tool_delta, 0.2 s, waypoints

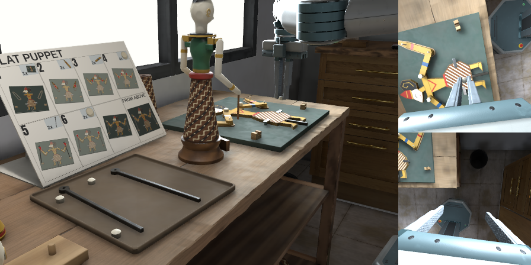R 653 79 1446, 0 100 0, 65 0 76, 128. L 260 269 1213, 0 100 0, 79 0 -61, 15. Base. Camera 365, 0 31 95, 100 0 0

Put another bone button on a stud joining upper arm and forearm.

R500500500500500500500 L547450500501500500485 B500500500
